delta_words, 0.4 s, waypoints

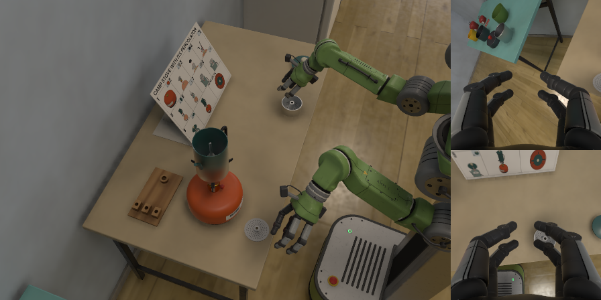R 196 1180 1086, -44 87 22, 43 -1 90, 27, tips 19 -22 147, 18 22 146, -18 22 147, -18 -22 147. L 121 1051 423, -53 67 -52, -8 57 82, 45, tips 19 31 146, 18 -30 146, -18 -30 147, -18 30 147. Base. Camera 1382, -2 83 56, 100 3 0

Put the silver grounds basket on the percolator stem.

R right 43 down 100 away 59 tipnear 2 cw 10 tipright 2 open 1t500499500i500501500m500501500r500499500 L right 0 tipaway 0 open 1t500500500i500500500m500500500r500500500 B500500500
